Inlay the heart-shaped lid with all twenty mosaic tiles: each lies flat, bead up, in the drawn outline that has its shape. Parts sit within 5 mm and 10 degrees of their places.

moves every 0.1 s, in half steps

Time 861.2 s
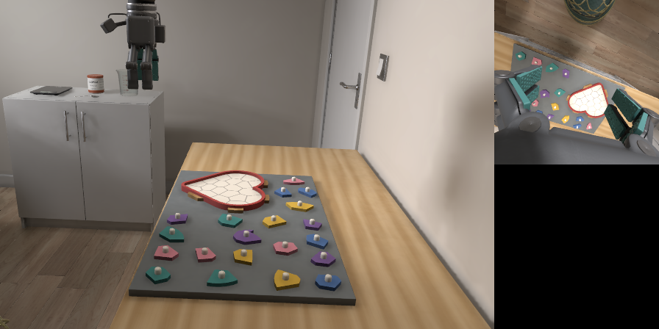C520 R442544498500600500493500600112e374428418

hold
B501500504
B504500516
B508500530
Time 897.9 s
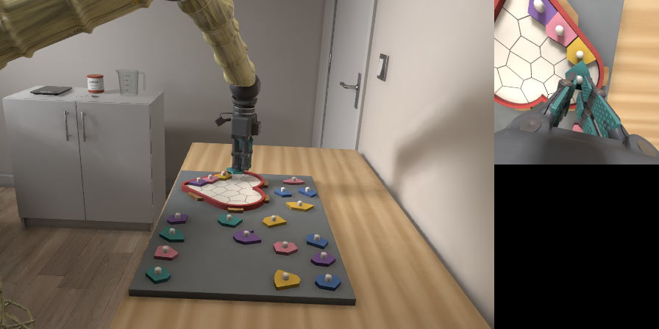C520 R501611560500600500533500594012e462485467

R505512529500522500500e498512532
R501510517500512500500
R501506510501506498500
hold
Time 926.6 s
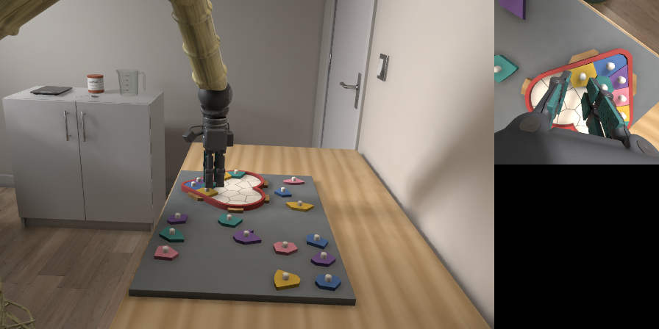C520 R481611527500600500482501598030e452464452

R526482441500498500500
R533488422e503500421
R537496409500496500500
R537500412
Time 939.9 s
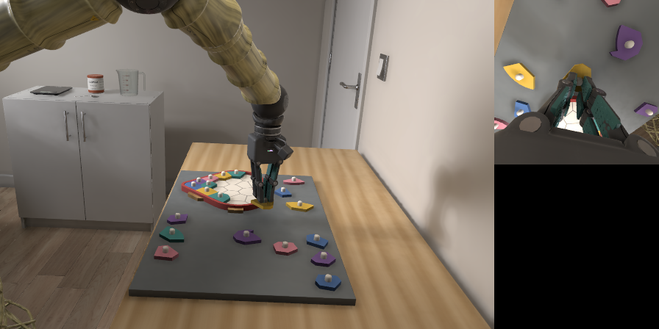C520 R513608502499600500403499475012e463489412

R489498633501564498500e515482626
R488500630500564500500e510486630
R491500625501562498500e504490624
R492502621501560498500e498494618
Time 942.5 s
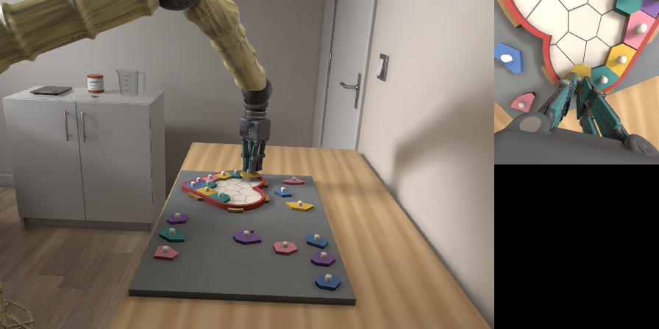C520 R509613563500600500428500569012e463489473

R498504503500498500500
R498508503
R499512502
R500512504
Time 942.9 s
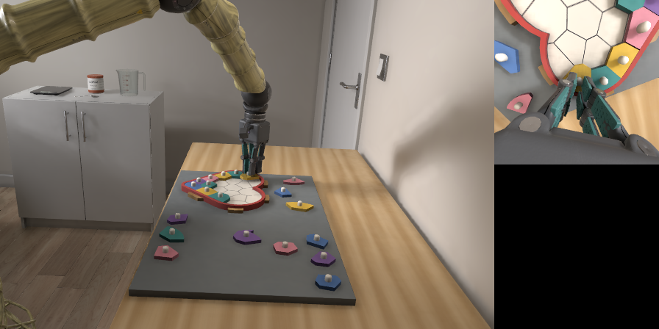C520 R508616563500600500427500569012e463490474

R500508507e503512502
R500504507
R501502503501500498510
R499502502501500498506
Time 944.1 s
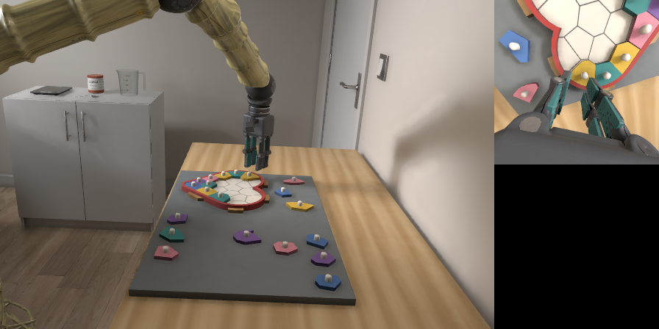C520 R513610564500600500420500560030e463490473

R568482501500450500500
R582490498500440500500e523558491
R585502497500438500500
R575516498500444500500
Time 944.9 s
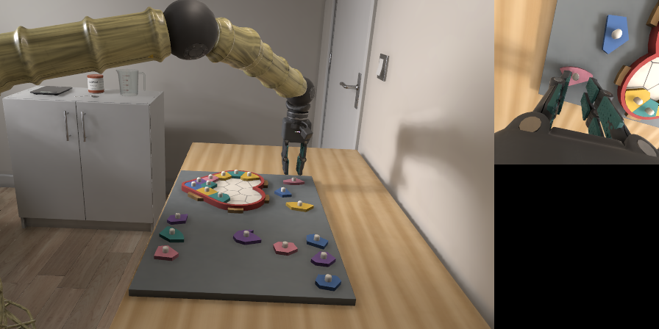C520 R540614563499600500400499497030e469512475

R509508501501492498500
R502502504
hold
hold
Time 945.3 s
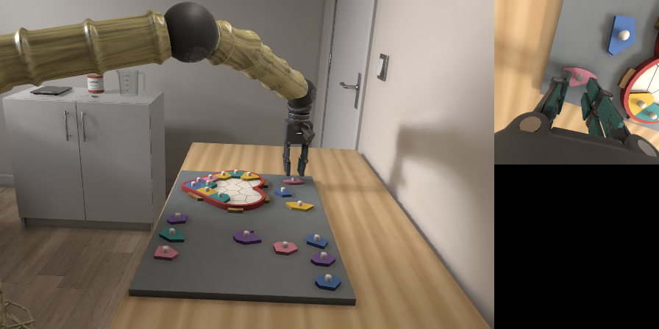C520 R540614563500600500400500494030e470514476

hold
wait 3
R498500499
hold
hold
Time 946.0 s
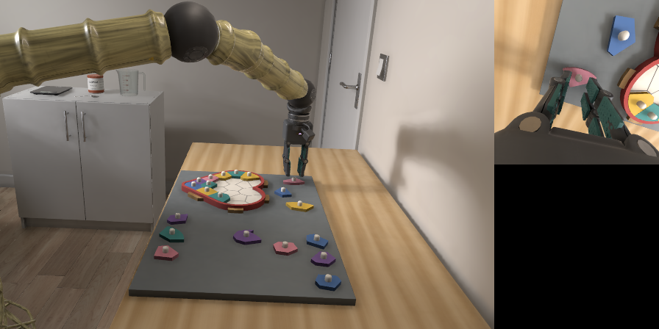C520 R540615563500600500400500495030e470514476

hold
R497508501
R497516498
R498518499
R500512500500500500492
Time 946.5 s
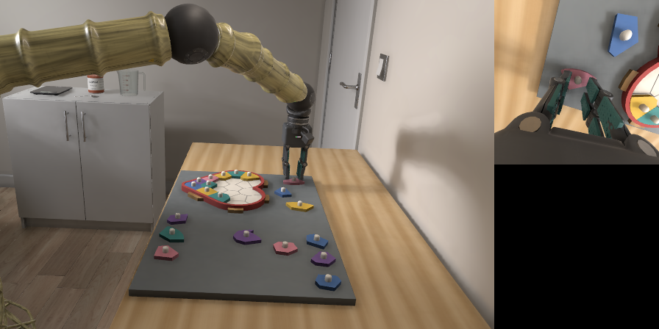C520 R540617563500600500400500495030e470515476

R500506500
R500502500
hold
R500500500498500499478
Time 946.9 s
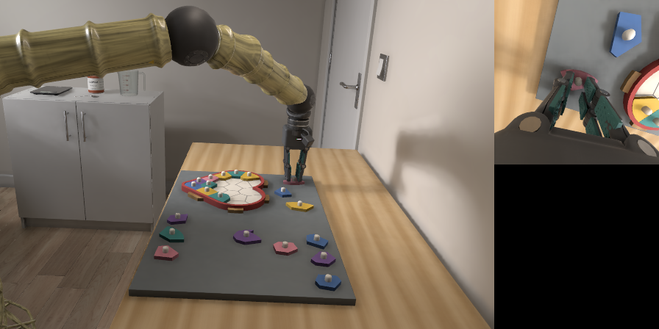C520 R540619563500600500400500495022e470516476

hold
hold
hold
R498496503
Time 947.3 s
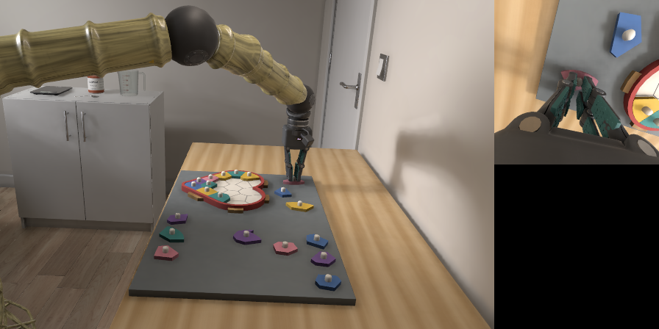C520 R540619563500600499400500495012e470515477

R498486503
R497474501500498500500e500490488
R490468496500490500500
R479470492500480500500
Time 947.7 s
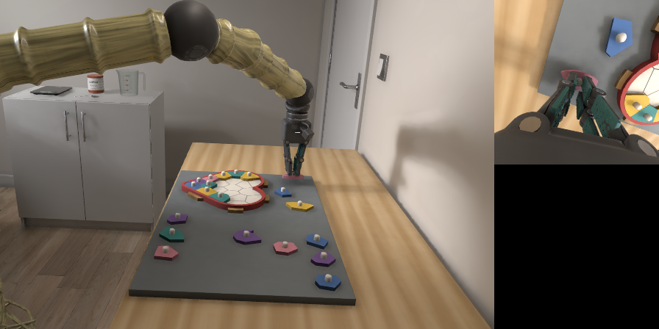C520 R539613563501600500401500489012e470513475

R463476488500462500500
R448478481500444500500
R432482473499426502500e505470437
R421484471501416503500
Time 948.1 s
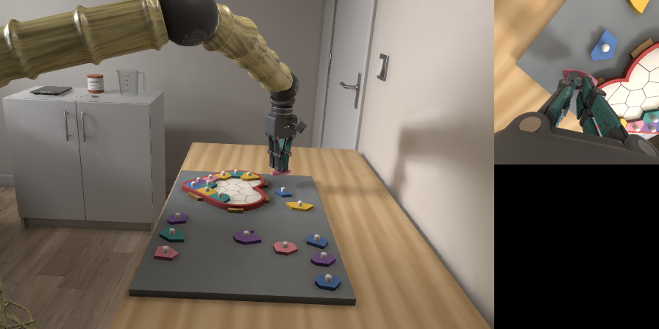C520 R526609558501600500417501444012e470505464

R425492473501418503500
R431500475499424502500
R442508479499438502500e504500457
R454514483499450502500
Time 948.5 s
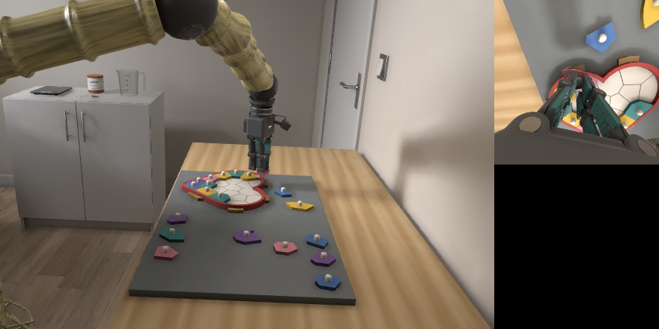C520 R512609553501600500457500410012e471501452

R465518487499462502500
R477516492500474500500
R484510495502484501500
R490508496500492500500
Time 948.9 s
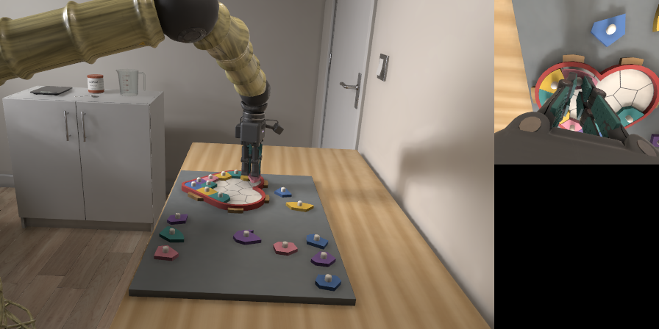C520 R507612551500600500474500404012e471502449

R496506500
R499504502
hold
R499500502
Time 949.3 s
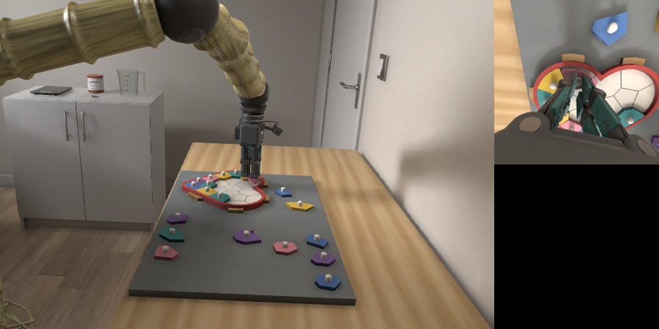C520 R507613551500600500474500403012e471502449

hold
hold
R499500502500492500500
R500502500500488500500
R500504500500492500500
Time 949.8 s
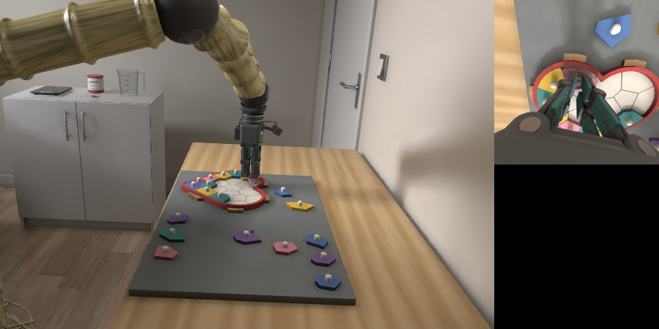C520 R507614551500600500479500402012e471503449

R500504500
R499506502
R499508502
R502508501
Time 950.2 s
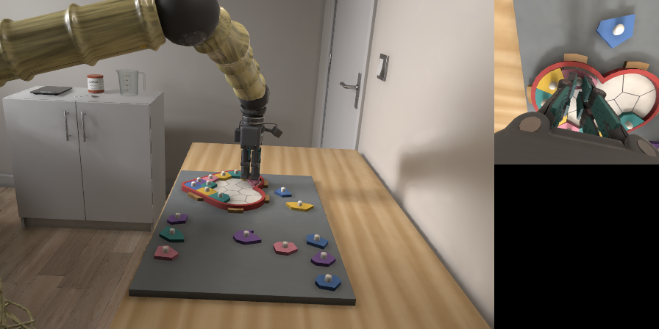C520 R507615551500600500480500402012e471504450

R504508500
R504504500
R502502501500500500510
R500502500500500500506
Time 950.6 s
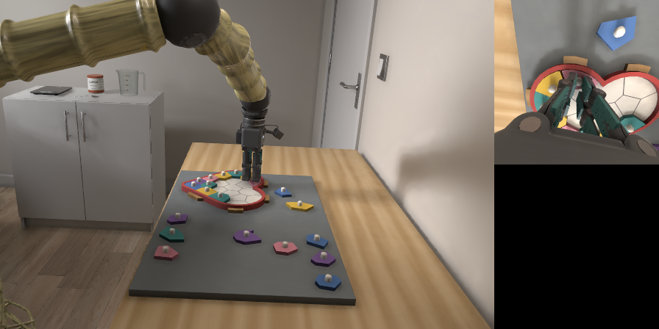C520 R508616551500600500480500402014e472504450

hold
R499500502
R498496503e502506497
R499484502
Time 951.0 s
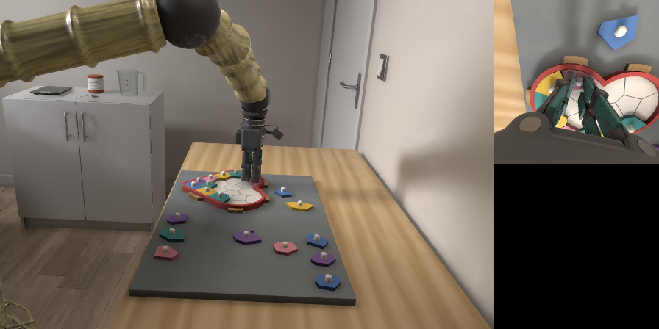C520 R508616552500600500480500402018e472505450

R501474498500500500512
R505470492
R515476481
R531480463
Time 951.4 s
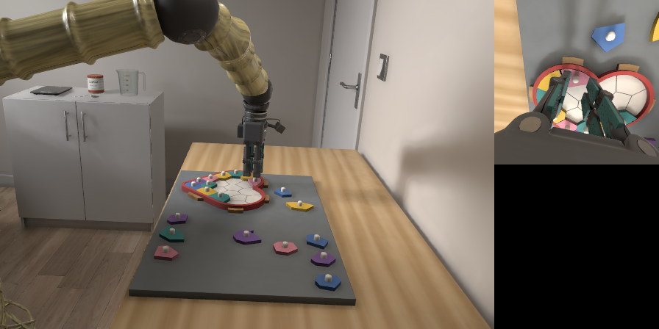C520 R509611550500600500480500402030e471502447

R546482444500498500500e501502453
R559488426e503510440
R569496414500498500500e502514437
R567500417e501514446
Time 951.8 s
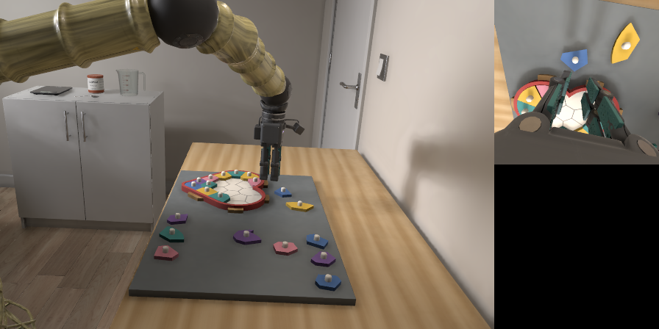C520 R522608534500600500482500402030e471504435

R558504428500498500500e500514455
R549514439e501518465
R538524448498498499500
R528522463
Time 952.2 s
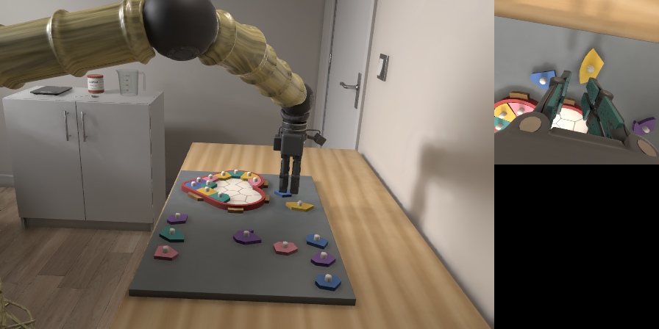C520 R533612519500600500483500401030e472508427

R521516475
R511510486500500500500
R504506493
hold
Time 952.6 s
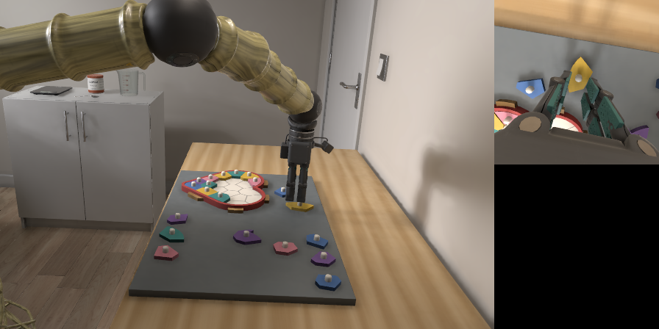C520 R536614515500600500483500401030e472509425

hold
hold
R499508502
R499518502
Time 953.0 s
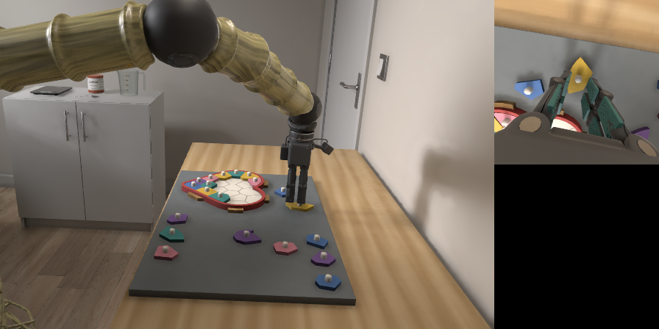C520 R536616515500600500483500401030e472510426

R497520501
R497514501500500500492
hold
R500500500
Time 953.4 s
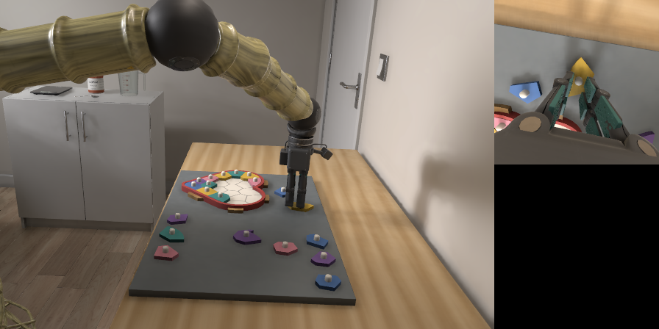C520 R536619515500600500483500401022e472511426

R500500500
R500500500500500500478
hold
hold
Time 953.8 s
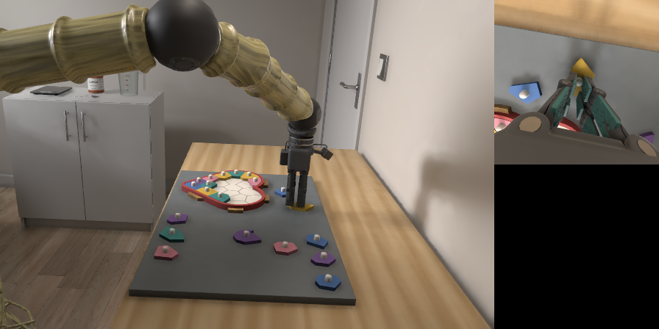C520 R536619515500600500483500401012e472511426

hold
R497496501
R498486499
R498474499500502500500e496490491
R496468500500510500500e496488491
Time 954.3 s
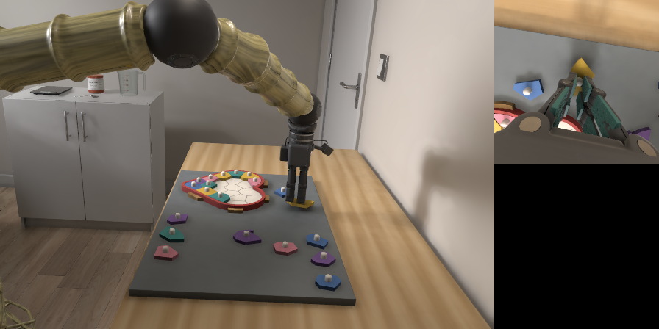C520 R536615515500600500482500402012e472510425

R489468502500520500500e495482492
R482474503500540500500e493476493
R476478501498560499500e492472495
R468484498499576502500e490470494
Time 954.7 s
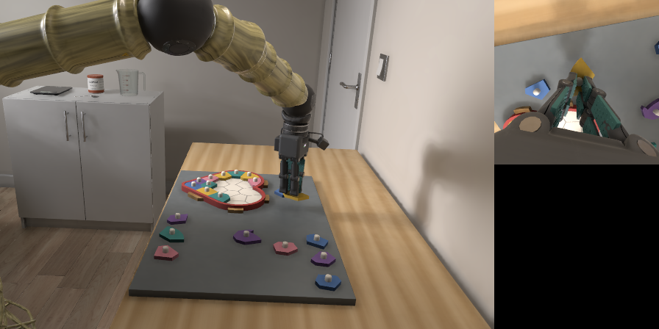C520 R532610515501600500448500415012e470505424

R465484499499586502500
R458492499499596502500e480426528
R456496503500600500500e466388564
R457494501498602499500e465398566
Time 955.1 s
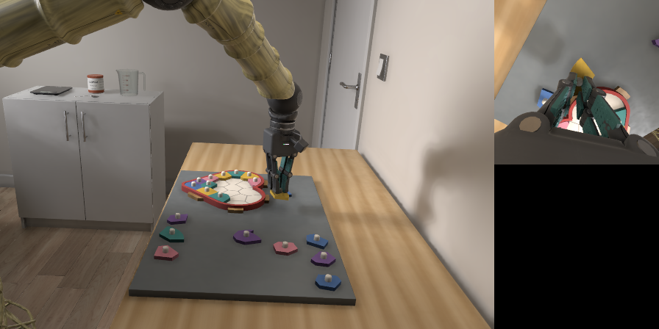C520 R523609515501600500404501472012e466488430

R459494497497600501500e471430545
R462498497499600502500e475444539
R461502499499600502500e474448540
R457500501499602502500e471448545
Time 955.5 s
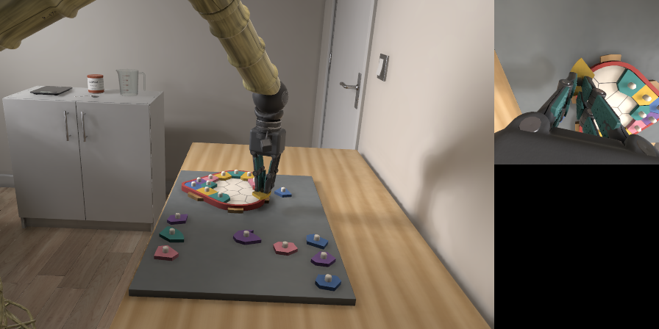C520 R514609515500600500412500548012e460474440

R456500503500600500500e468450553
R461500501500590500500e468454553
R467502500499582502500e471462553
R474506500499570502500e477472547
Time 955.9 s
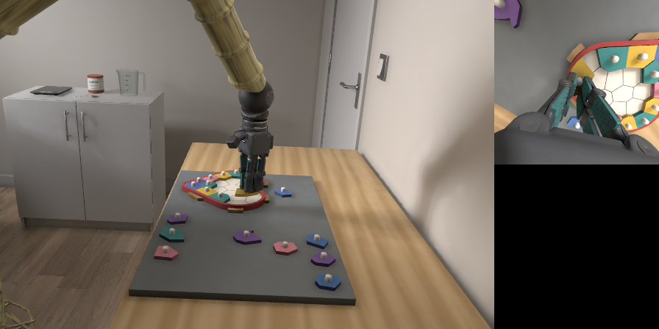C520 R506609515500600500462500592012e453464451

R477510499500554500500e481480540
R481510500500542500500e487488532
R488510500500530500500e491494525
R493510500499518502500e496498517
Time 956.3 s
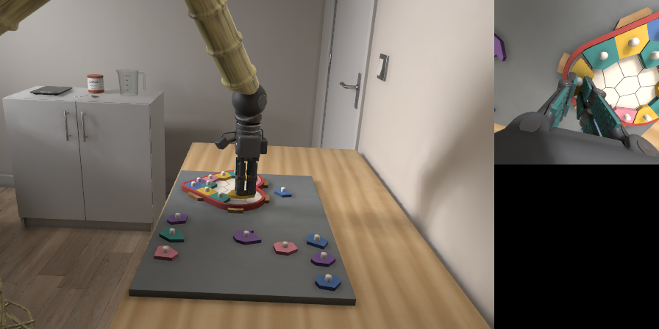C520 R502611515500600500490500599012e449461459

R494510501500510500500e501502510
R497508501e501502506
R498506499e502504504
Re502502501
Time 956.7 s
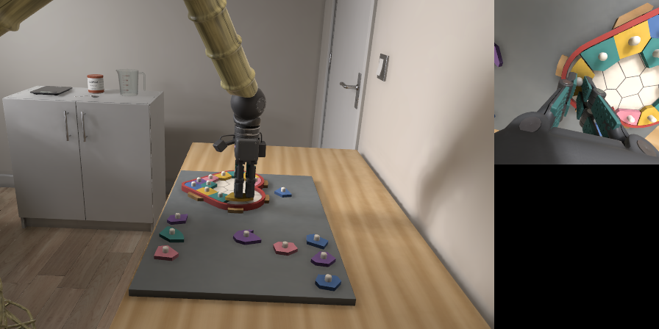C520 R502613515500600500493500600012e450461460

R500502500
hold
hold
R500498500
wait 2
R500500500
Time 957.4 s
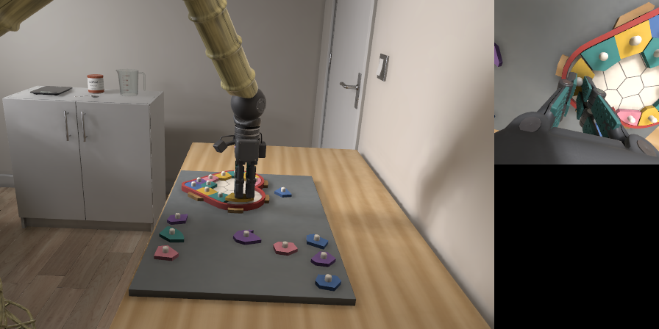C520 R502613515500600500493500600012e450462460

R498502499
R498506499
R500510500500502500500
R497512498
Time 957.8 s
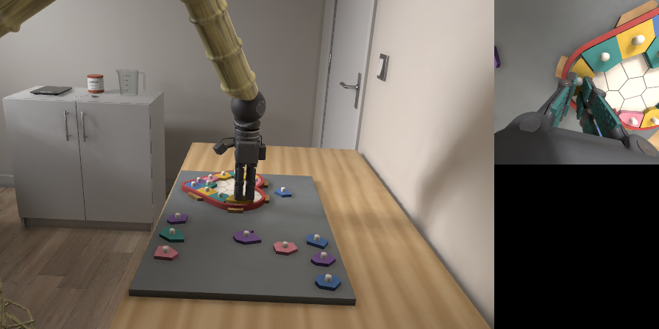C520 R502615514500600500494500600012e450462461

R494510494
R494506494
R497502498500500500510
R497500501500500500506
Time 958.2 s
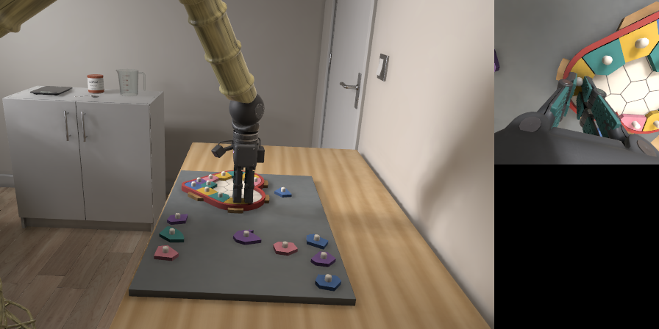C520 R501616513500600500494500600018e450463461

hold
R500500500
R500498500
R501488498
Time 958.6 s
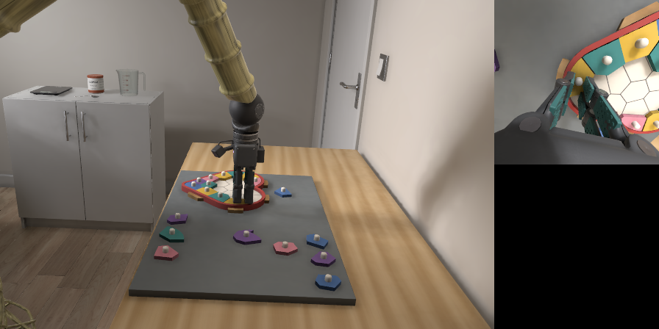C520 R501616513500600500494500600018e450463461

R498474499500500500512
R492470495
R485474486
R473480468497498501500e484474473
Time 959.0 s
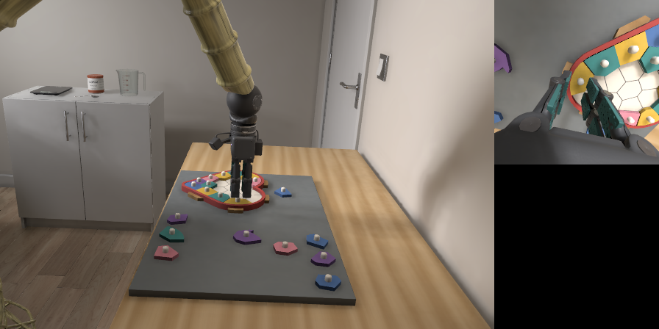C520 R499610511500600500493500600030e448458458

R459482450e478468464
R443488433
R434492422500498500500
R428496416
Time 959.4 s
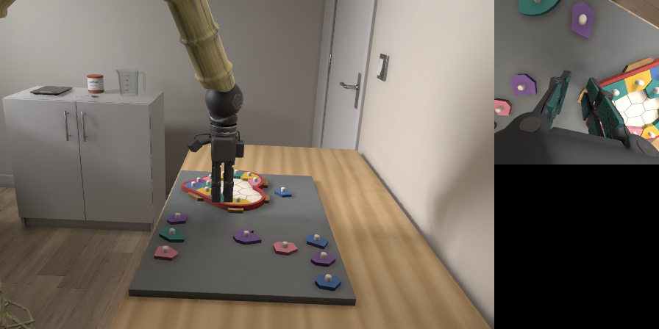C520 R486608495501600500492500600030e441450450

R427500413
R433502419e471470460
R439502428e478478464
R449512439499498502500e486486481
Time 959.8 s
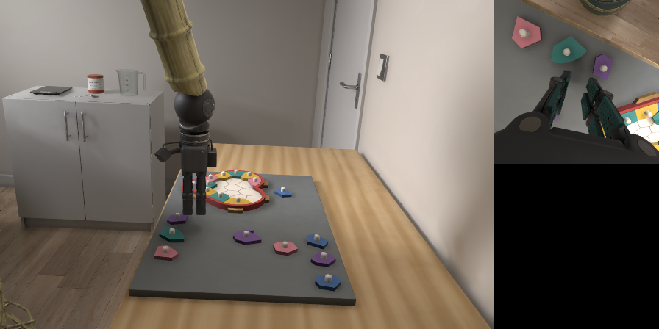C520 R471609478500600500492500600030e435443442

R459522453
R470524465
R478518474
R486512484
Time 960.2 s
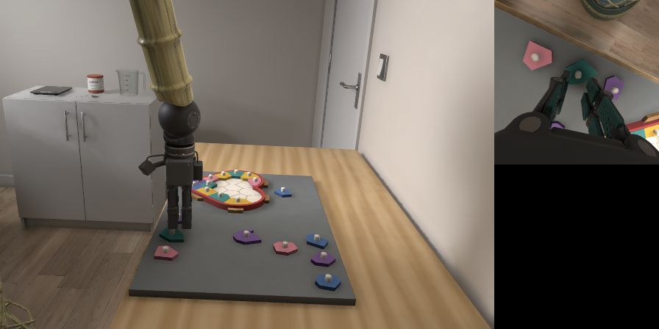C520 R465614471500600500491500600030e434443442

R491508492
hold
hold
hold
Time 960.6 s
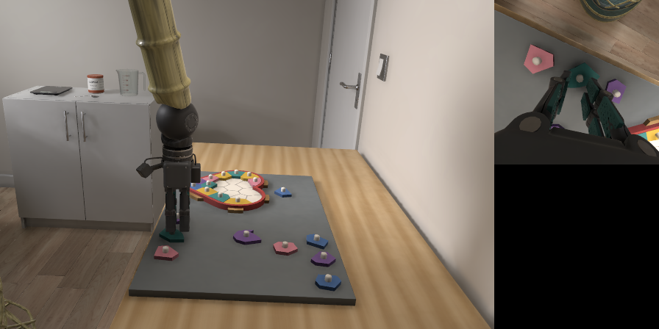C520 R465614470500600500491500600030e435443443

R499510502
R496520502
R497520501
R499512502500500500492
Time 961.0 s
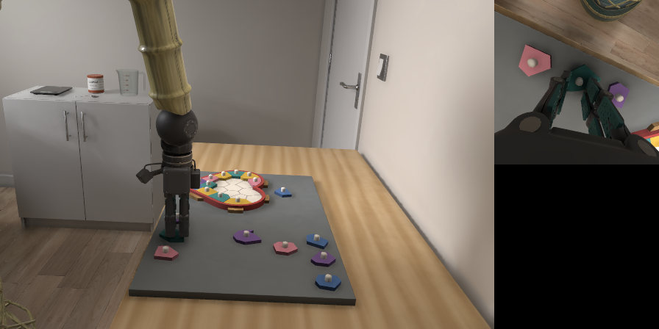C520 R464618470500600500491500600030e437445446

R499506502
R500502500
R500500500
R500500500500500500478
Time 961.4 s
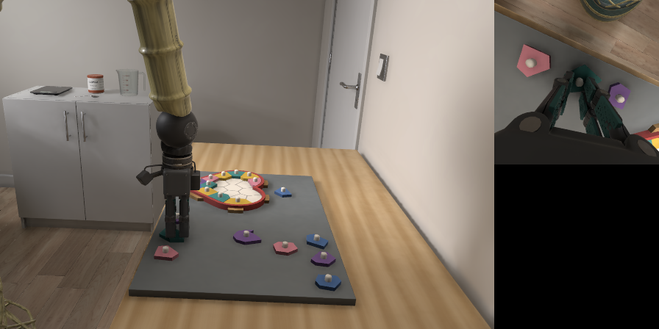C520 R464619470500600500491500600019e438446446

hold
hold
hold
R499496502
R498486499
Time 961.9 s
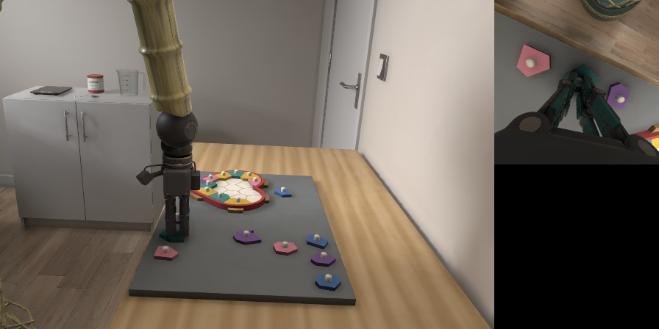C520 R464618470500600500491500600012e437446446

R500474500
R506468509500504500500
R516468520500510500500
R531474537500520500500
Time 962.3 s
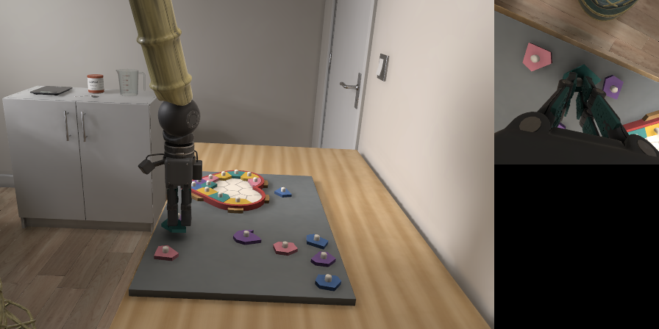C520 R466612472500600500495500600012e434442443

R547480549500528500500e504504517
R559484564500536500500e511512531
R569486577500544500500e516516546
R575492583500546500500e517522558
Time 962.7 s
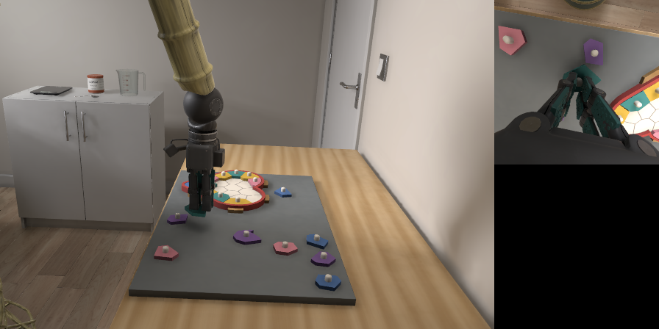C520 R479608486499600499522501598012e436444450

R578498586501548498500e519528567
R577500585501548498500e520532570
R573500582501546498500e518532568
R567502576501542498500e515534566
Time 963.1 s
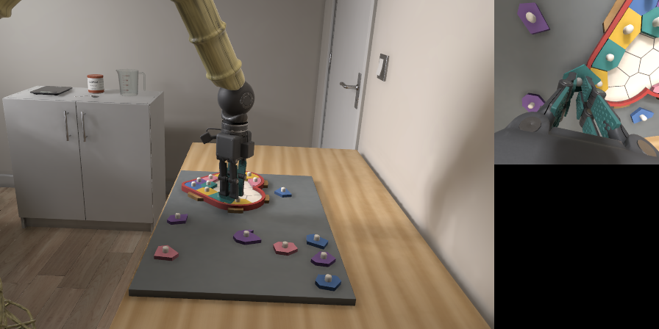C520 R496608504499600499556501583012e440451466

R558504568501536498500e512534560
R550508556501530498500e513532551
R540512542501524498500e512528541
R530512531501520498500e509524530
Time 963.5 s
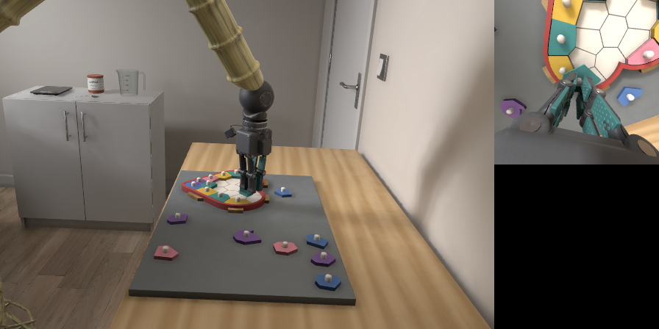C520 R507610517499600500574501567012e443459477

R520512520501514498500e506520520
R511510512501508498500e506514513
R506508506e505508508
R502506504e504506505
